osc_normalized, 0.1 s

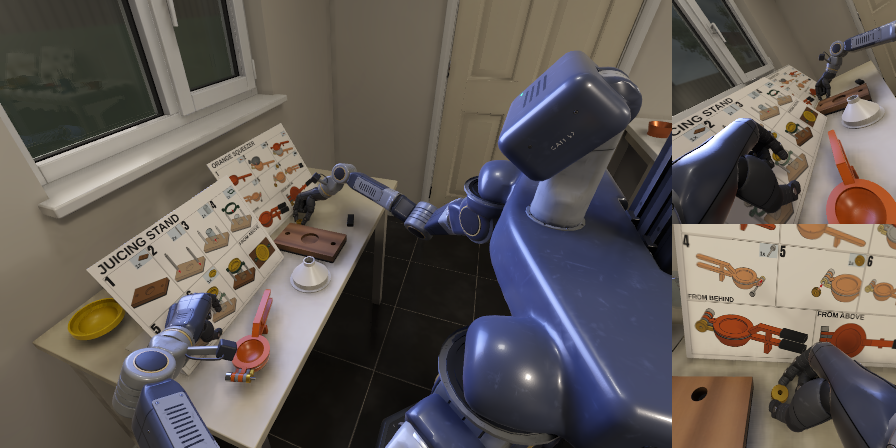R 658 -414 16, 17 47 -87, 93 -36 -1, 10, tips 16 29 124, 16 64 125, 7 44 67, -10 40 59, -21 39 53. L 576 120 122, 13 -50 -86, -44 75 -50, 19, tips 16 -23 124, 15 -70 126, 6 -44 74, -10 -40 66, -21 -39 60. Base. Camera 165 449 671, 31 -76 -57, -93 -36 -3

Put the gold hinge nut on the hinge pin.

[-0.038, 0.036, 0.067, -0.013, 0.017, 0.042, 1.00, 0.000, 0.000, 0.000, 0.000, 0.000, 0.000, 0.000, 0.000, 0.000, 0.000, 0.000, 0.000, 0.000, 0.000, 0.000, 0.001, -0.002, -0.017, 0.000, 0.000, 0.000, 0.60, 0.000, 0.000, 0.000, 0.000, 0.000, 0.000, 0.000, 0.000, 0.000, 0.000, 0.000, 0.000, 0.000, 0.000, 0.000, 0.000, 0.000, 0.000]
